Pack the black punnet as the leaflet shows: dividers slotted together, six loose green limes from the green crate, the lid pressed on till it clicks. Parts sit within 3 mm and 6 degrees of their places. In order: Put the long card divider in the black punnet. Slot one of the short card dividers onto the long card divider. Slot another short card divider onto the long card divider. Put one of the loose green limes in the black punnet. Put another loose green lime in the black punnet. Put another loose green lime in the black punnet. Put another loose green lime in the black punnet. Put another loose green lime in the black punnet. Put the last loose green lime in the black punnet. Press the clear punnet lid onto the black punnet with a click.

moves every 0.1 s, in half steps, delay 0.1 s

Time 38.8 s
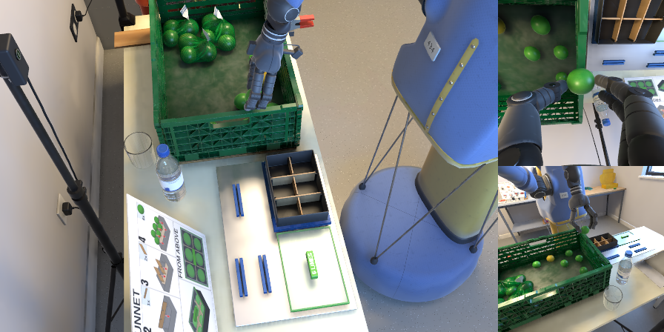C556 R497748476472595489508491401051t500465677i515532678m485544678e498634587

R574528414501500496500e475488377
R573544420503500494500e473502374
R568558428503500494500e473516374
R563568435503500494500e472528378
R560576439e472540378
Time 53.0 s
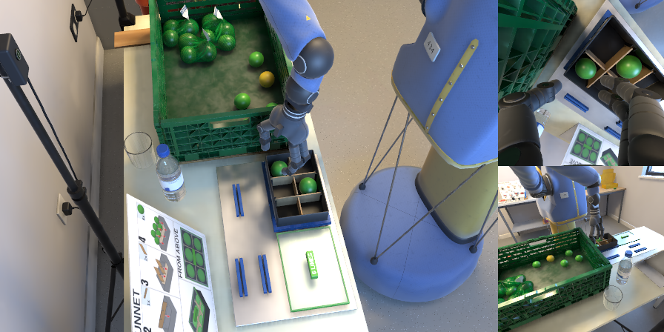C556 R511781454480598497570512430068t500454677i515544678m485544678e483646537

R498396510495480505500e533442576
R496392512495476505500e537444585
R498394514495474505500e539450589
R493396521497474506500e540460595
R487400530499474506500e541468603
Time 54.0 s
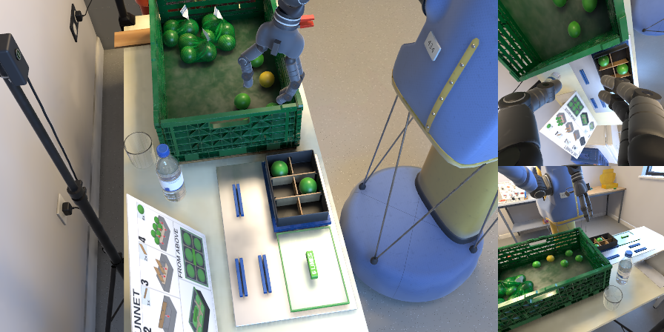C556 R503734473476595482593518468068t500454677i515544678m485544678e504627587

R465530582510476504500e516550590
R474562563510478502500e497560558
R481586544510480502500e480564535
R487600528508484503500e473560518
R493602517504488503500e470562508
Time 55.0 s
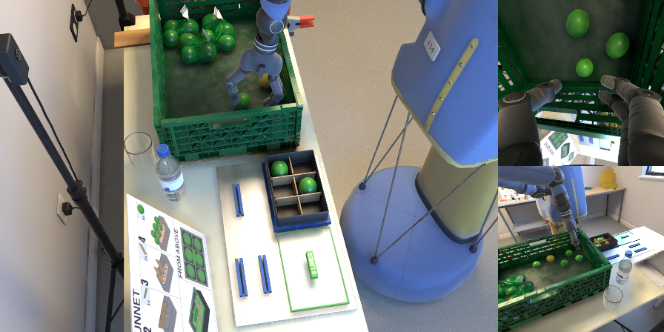C556 R494775493479596484598521494068t500454677i515544678m485544678e496655606

R504540499
R504516499
hold
hold
hold
hold
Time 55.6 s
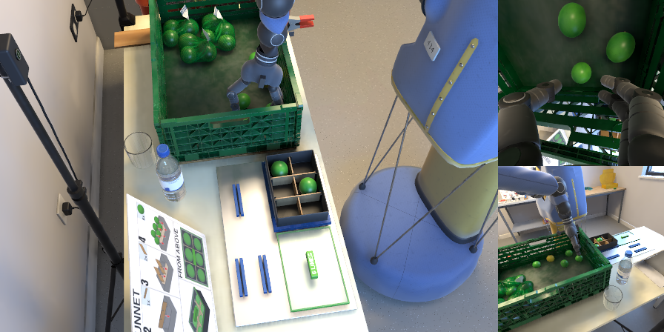C556 R494783492478596484598521494068t500454677i515544678m485544678e493662604

R499512496502498500500
R495528493502496500500e490516496
R493544493
R491550493500498502500
R493544493
R495532493
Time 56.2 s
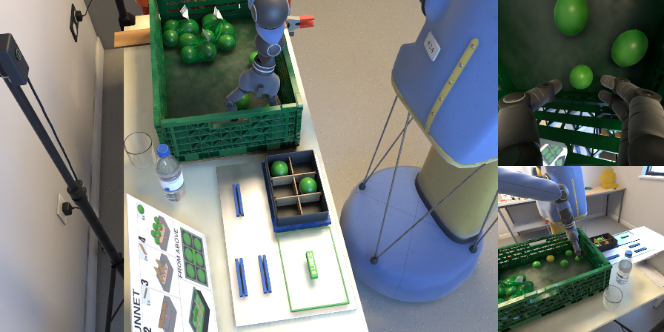C556 R492792491478596484598521496068t500454677i515544678m485544678e489667600

R499514496
hold
R502496498
hold
R502498498t500512500i500488500
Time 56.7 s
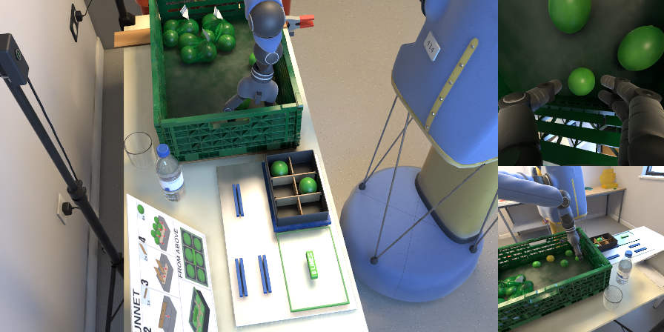C556 R491796490478596484598522496068t500454677i515544678m485544678e488670599

Rt500514500
Ri500488500
hold
hold
Rt500503500i500495500
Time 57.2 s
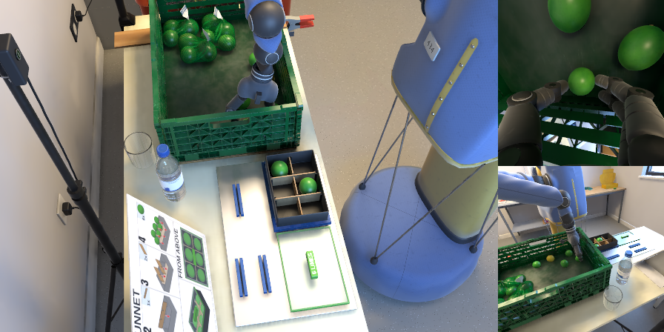C556 R491796490478596484598522496050t500466677i515533678m485544678e488670599

Rt500505500i500493500
Rt500506499i500491499
Rt500506498i500490498
Rt500506498i500489497
Rt500507497i500488496
hold
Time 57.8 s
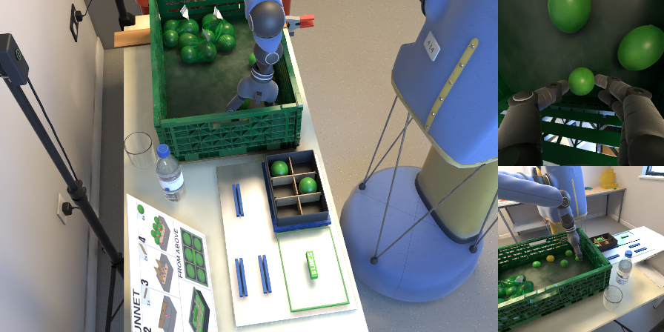C556 R491796490478596484598522496047t500468677i515531679m485544678e488670599

hold
R506482501
R510462504e514478516
R513436506500498500500e524462526
R515418508502496500500e530454531
R515402508502494502500e537448534
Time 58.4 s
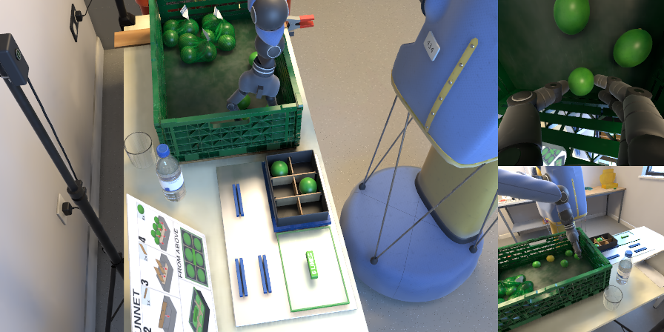C556 R493787491478596484598522497047t500468676i515530678m485544678e492662603

R513396506502492502500e539448532
R514390502502490502500e544442531
R517390495502490502500
R520396473503488505500
R524410449503488505500
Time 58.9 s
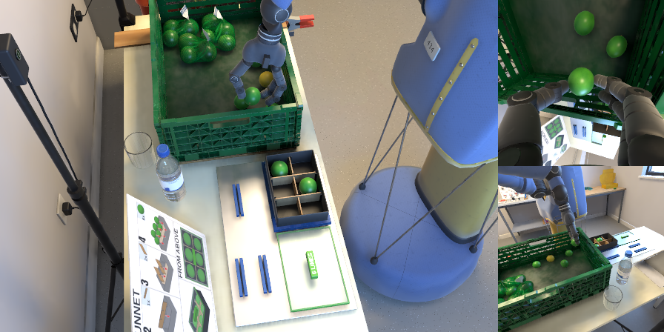C556 R497760492477596482597525505047t500468676i515530678m485544678e502646607

R526436423504488503500e494440432
R527460407502488502500e485448413
R528486399502486500500e473466399
R528504397500486500500e468482396
R528522399498486500500e465498397
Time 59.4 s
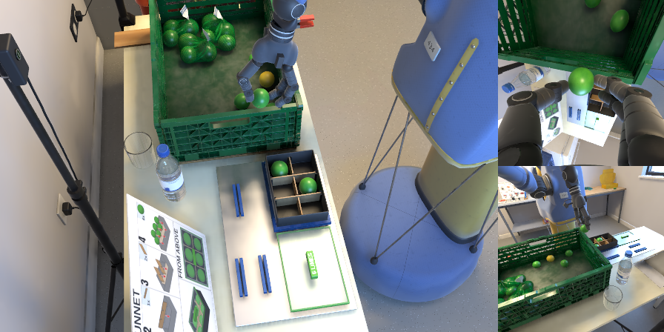C556 R503749470477596482595527517047t500468676i515530678m485544678e497633581

R529534403498486498500e465512397
R531546408498486498500e465524399
R530552412498486498500e464534405
R530558414499486496500e464544407
R527562419499488496500e467548414
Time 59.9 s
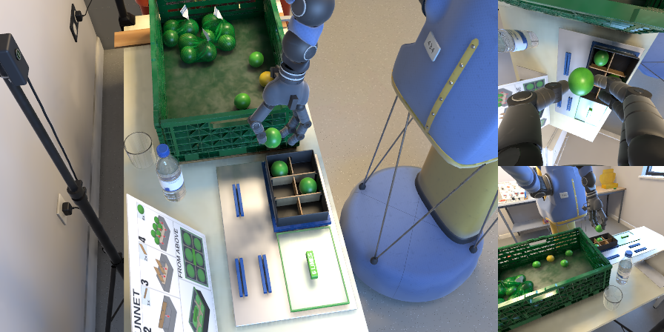C556 R509758447480596480593525528047t500468676i515530678m485544678e490635557

R526566423497488495500e472550419
R528568423497490495500e472556421
R527564431496490497500
R523558441496492497500
R517542458498496500500
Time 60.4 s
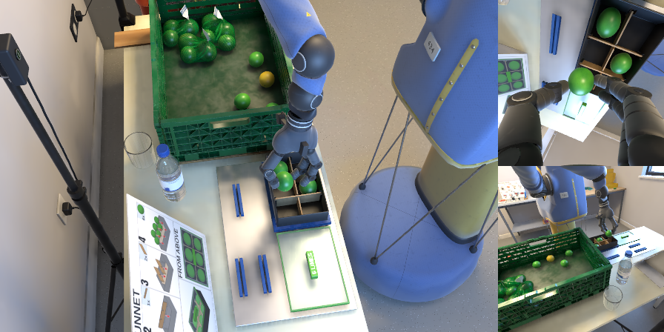C556 R517777425487596477590521538047t500468676i515530678m485544678e482650529

R512528474498498500500
R506512485498498500500
hold
hold
hold
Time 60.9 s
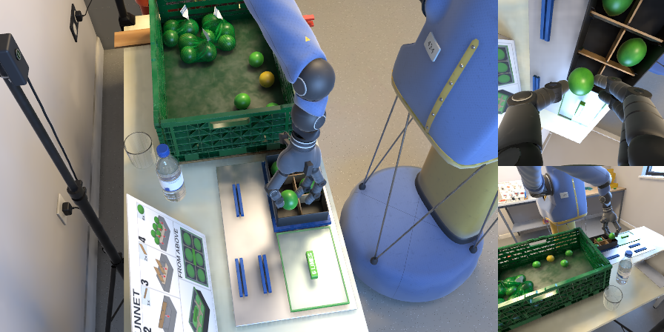C556 R518783420488596476590521539047t500468676i515530678m485544678e481653524

R502512500
R502526502
R502530502e492522497
R502526500
R502516500500500502500
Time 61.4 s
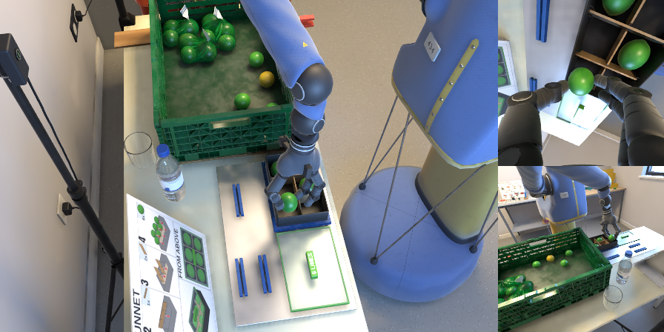C556 R518788420488596476590521539047t500468676i515530678m485544678e480657524

hold
hold
R504496499
Rt500488500i500512500
Rt500483500
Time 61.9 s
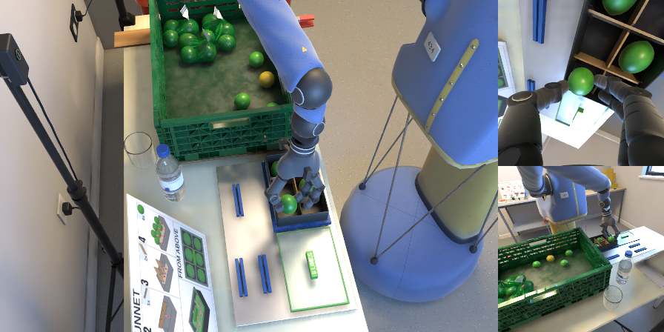C556 R518790421487596476589522539047t500468676i515530678m485544678e480658523

Rt500482500i500513500
Rt500491500i500511500
Rt500501500i500504500
Rt500505500i500501500
Ri500498500
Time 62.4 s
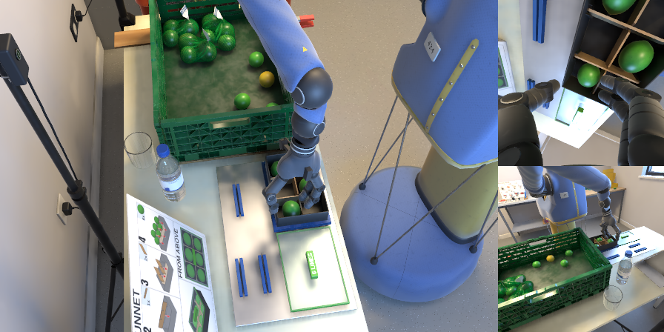C556 R518790420487596476589522539071t500451676i515545678m485544678e480658523

hold
Ri500498500
Rt500501501
hold
hold
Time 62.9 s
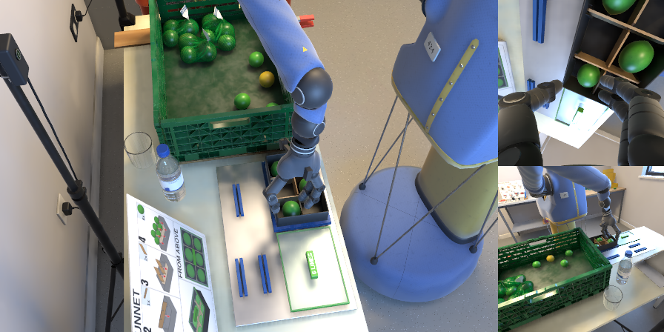C556 R518790420487596476589522539066t500456676i515543678m485544678e480658523

hold
R510490502505500495500
R519484505512500490500
R531482509519498483500
R541486512526498478500
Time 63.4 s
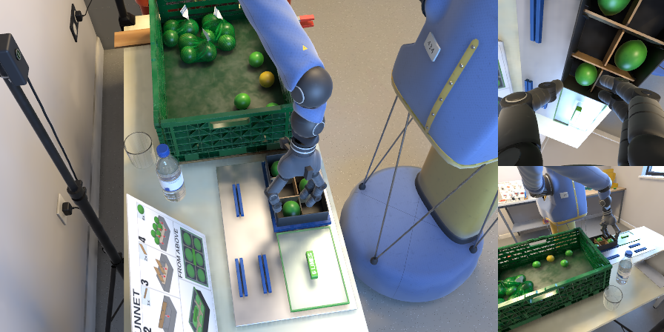C556 R520788421491597479590517540065t500456677i515543678m485544678e480657522

R543488513528498474500
R544490515528498474500e508498465
R541498512526500478500
R533508509521500481500
R519520505514500488500
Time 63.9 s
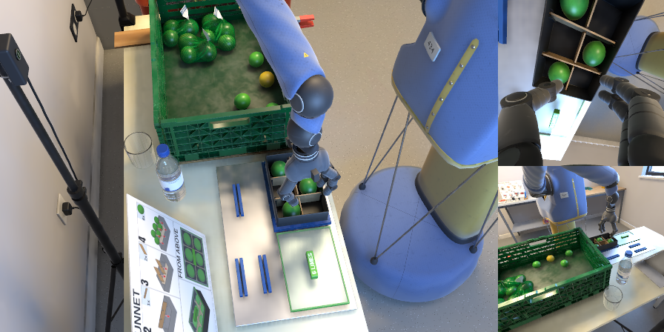C556 R531786426512599502590489542065t500456677i515543678m485544678e482655514

R506524501
R500516500
R498504500
R496500497t500499499
R494500497
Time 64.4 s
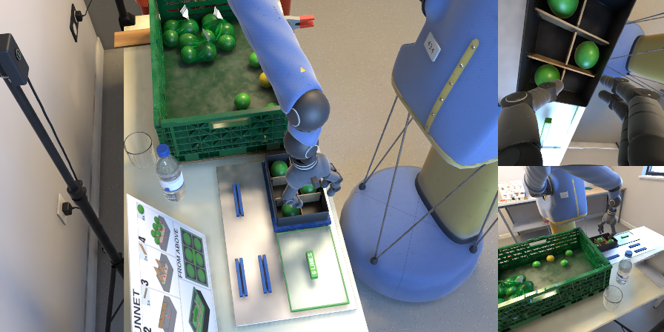C556 R533790427517598508589481541064t500457677i515543678m485544678e482659511

Rt500498499
Rt500497500
hold
Rt500497501
R500498498t500498502
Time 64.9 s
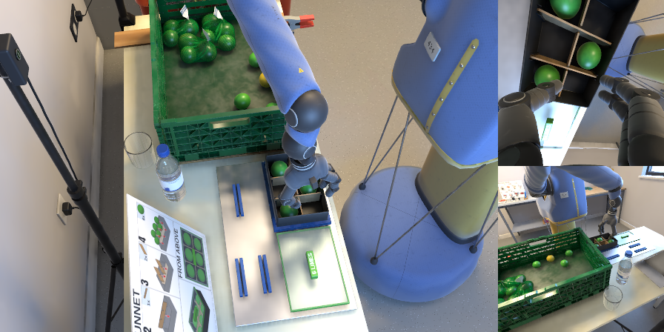C556 R532791426517598508589481541066t500455676i515543678m485544678e481659511

Rt500500502
Rt500502502
Rt500503500
Rt500502499
R502498500
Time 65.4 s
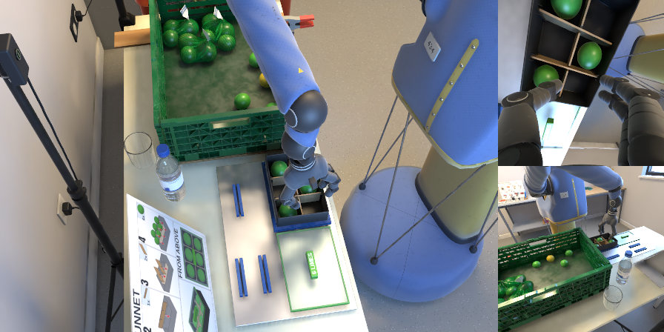C556 R532791426517598508589481541065t500456678i515543678m485544678e481659511

R500498502
hold
hold
hold
R502486498
R502474498
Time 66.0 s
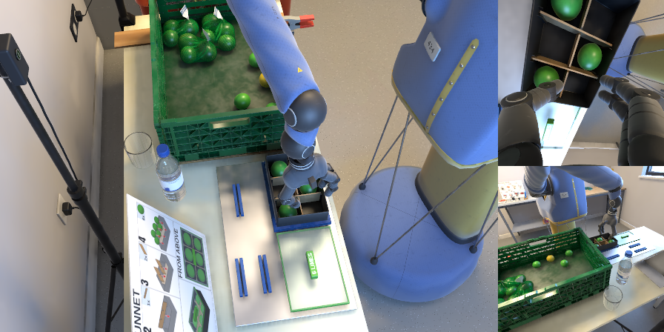C556 R531791427517598508589481541064t500457677i515543678m485544678e481659511

R502470498
R502474498
R502484498
hold
hold
